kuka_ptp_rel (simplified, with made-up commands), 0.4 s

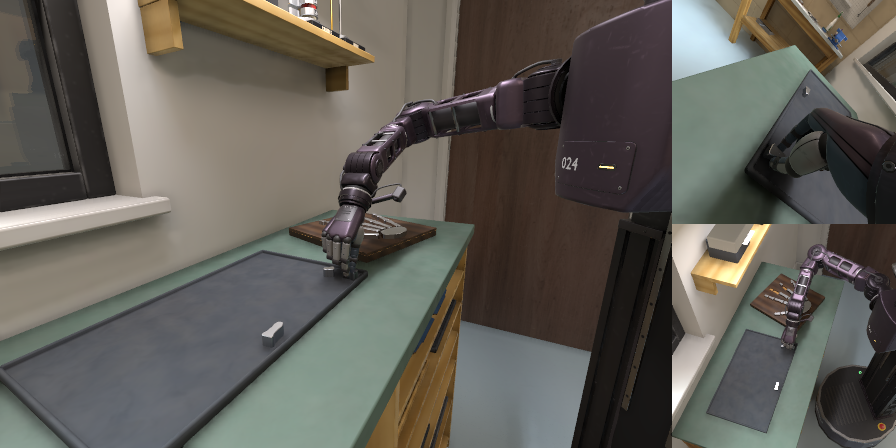R joints 84 61 -107 117 78 -34 -3, 430 -133 24, 0 0 -100, 49 87 0, 3, tips 13 28 105, 13 50 106, 6 37 62, -8 34 55, -18 33 50. Torso joints 630. Base. Camera 456 416 260, -1 -97 -26, -100 1 -2

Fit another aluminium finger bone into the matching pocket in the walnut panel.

PTP_REL {A1 0.93, A2 0.40, A3 0.48, A4 0.77, A5 0.79, A6 -1.04, A7 0.10}
GRIP(0.0)
SET_thumb({thumb_x 0.0, thumb_y 0.8, thumb_z -1.8})
SET_index({index_x 0.6, index_y 0.2, index_z -1.6})
SET_middle({middle_x 0.0, middle_y 0.0, middle_z -3.2})
SET_ring({ring_x 0.0, ring_y 0.0, ring_z -1.3})
SET_little({little_x -0.1, little_y 0.0, little_z -2.1})
